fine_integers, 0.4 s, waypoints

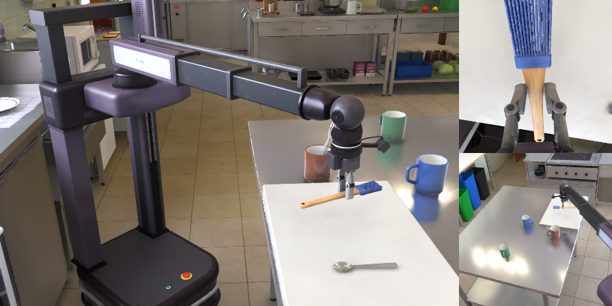R 969 -76 996, 3 6 -100, 88 -48 0, 21. Camera 1441 -950 1517, -64 66 -40, 72 69 -2
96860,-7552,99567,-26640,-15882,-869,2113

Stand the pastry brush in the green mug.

93305,5683,101782,-23474,-15467,-5770,16
